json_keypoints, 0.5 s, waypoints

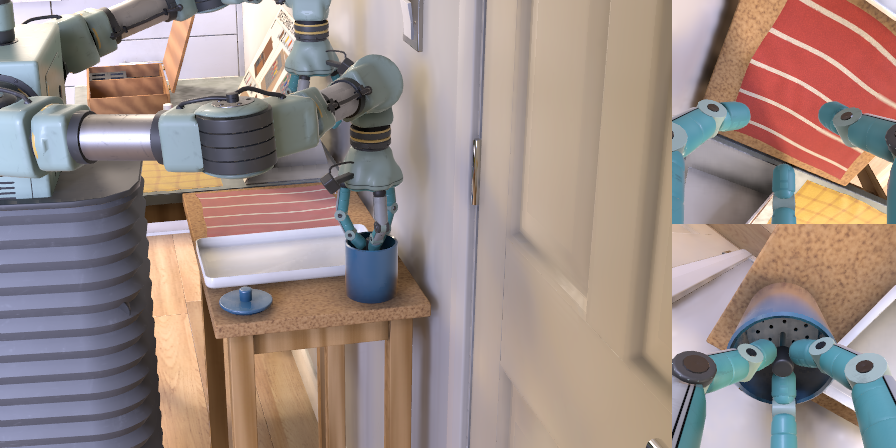R 571 -177 88, 0 0 -100, -20 98 0, 13, tips 0 -15 146, 12 6 147, -13 7 146. L 523 185 169, 0 0 -100, -44 -90 0, 55, tips 0 36 147, 30 -18 146, -31 -18 147. Base. Camera 344 -1715 732, 10 92 -37, 99 -12 -1
{"right": {"points": [570.8, -177.3, 207.9, 574.2, -193.1, 87.9, 567.6, -161.1, 87.9], "thumb": [0.0, -14.8, 146.5], "index": [11.7, 6.4, 146.8], "middle": [-12.8, 7.3, 146.4]}, "left": {"points": [522.2, 184.6, 289.0, 506.1, 151.3, 168.9, 539.1, 218.5, 169.1], "thumb": [0.0, 35.7, 146.7], "index": [30.5, -17.6, 146.5], "middle": [-30.6, -17.7, 146.7]}, "base": [0.0, 0.0, 0.000]}

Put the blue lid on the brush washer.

{"right": {"points": [500.5, -186.7, 239.6, 507.4, -219.9, 119.5, 493.7, -152.9, 119.7], "thumb": [0.0, -32.2, 146.2], "index": [28.1, 16.6, 146.4], "middle": [-28.7, 16.5, 145.9]}, "left": {"points": [522.7, 185.0, 288.8, 506.6, 151.1, 168.9, 539.3, 218.3, 168.8], "thumb": [0.0, 35.0, 146.8], "index": [31.1, -17.3, 146.6], "middle": [-30.7, -17.7, 146.7]}, "base": [0.4, 0.2, 0.000]}
